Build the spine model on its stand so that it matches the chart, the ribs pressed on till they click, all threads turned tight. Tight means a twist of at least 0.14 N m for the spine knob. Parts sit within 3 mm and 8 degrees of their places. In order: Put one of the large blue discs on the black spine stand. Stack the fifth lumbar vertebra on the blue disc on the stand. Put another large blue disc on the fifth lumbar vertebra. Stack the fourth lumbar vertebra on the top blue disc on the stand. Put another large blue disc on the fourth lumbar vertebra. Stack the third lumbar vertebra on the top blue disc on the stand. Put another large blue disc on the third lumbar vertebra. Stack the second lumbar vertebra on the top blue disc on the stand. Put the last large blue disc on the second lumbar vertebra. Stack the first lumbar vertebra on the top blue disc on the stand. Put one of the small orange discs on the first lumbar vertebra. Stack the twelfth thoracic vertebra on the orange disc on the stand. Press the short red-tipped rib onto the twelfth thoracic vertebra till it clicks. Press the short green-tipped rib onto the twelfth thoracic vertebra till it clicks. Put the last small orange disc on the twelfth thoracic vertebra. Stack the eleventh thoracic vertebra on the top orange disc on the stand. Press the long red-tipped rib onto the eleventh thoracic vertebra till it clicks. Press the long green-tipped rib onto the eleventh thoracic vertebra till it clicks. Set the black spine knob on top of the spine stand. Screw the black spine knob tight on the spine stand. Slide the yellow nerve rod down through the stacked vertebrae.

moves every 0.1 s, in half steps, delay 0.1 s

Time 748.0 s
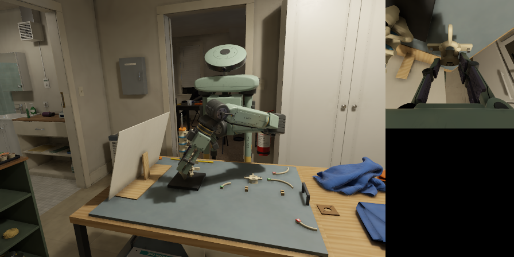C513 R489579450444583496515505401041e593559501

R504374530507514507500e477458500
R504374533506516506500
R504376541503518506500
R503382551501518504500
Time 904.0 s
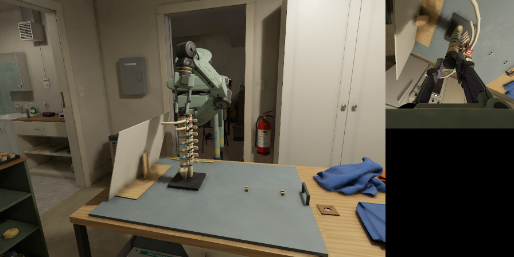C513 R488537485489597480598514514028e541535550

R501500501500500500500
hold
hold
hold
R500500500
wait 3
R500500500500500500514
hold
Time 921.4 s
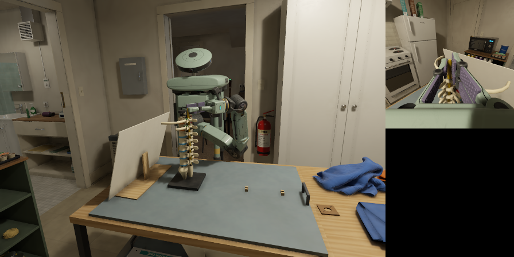C513 R498538484410500456456498590008e564612562

hold
hold
hold
R500500500500500500510
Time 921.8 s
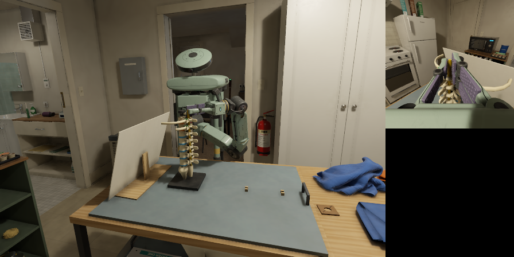C513 R498539484410500456456498590008e563612562

R500500500500500500509
hold
hold
hold
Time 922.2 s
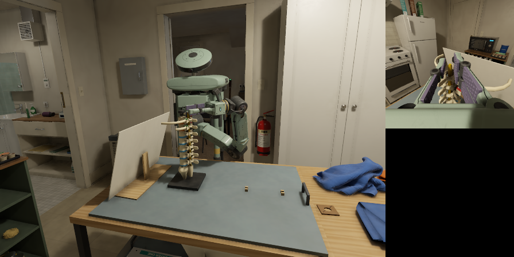C513 R498539484410500456456498590018e563612562

hold
hold
R523500511
R544496521501500501505
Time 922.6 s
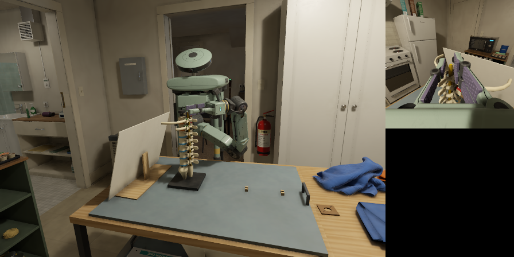C513 R499539484410500457457498590018e564613563

R556476529503500500500
R549458527504500499517
R528460520507500499500
R506474509508502500520
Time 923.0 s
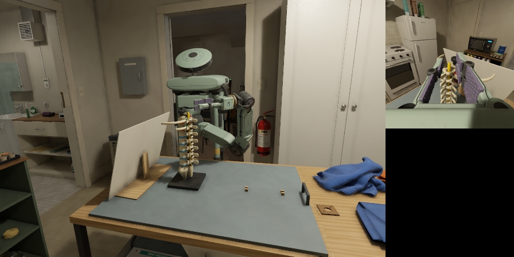C513 R509533490410502456456496590035e568607565

R496480501508502500500
R494480503510500499522
R494480506511500500500
R494482506511500500519
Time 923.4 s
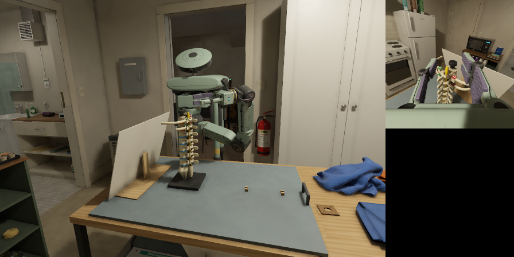C513 R508529490410505457457489590060e570602564

R494482503511500500500
R494482503510500499521
R496482504510500499500
R494482506510500499511
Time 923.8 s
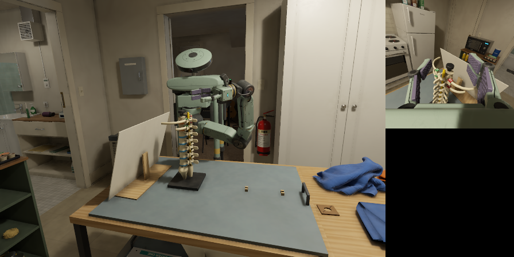C513 R507525491410509458457483589085e571596564

R496484504508500500500
R496490501
R499496499
R500498500
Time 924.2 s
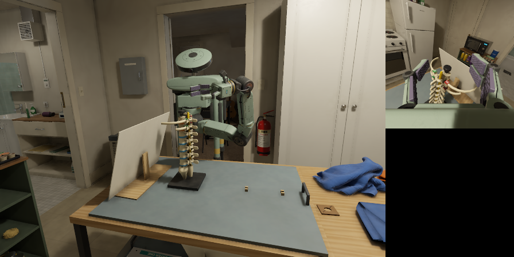C513 R506523491410511458457479588090e571593564

hold
hold
hold
hold
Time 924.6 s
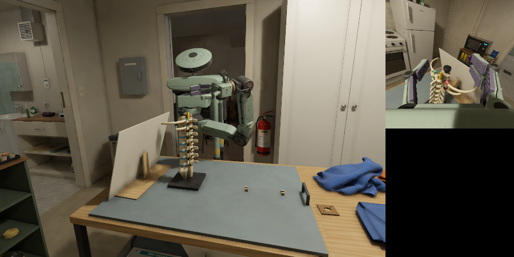C513 R506522492410511458457479588090e571593564

hold
hold
hold
hold
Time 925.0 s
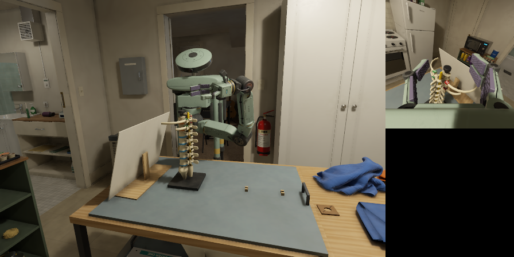C513 R506523492410511458457479588090e571593564

hold
hold
hold
hold
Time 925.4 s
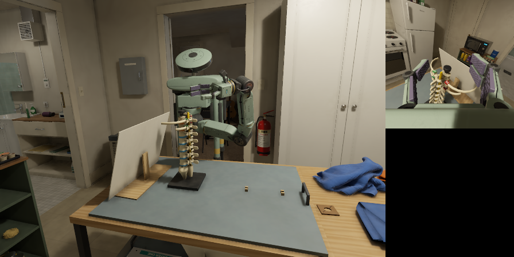C513 R506523492410511458457479588090e571593564

done
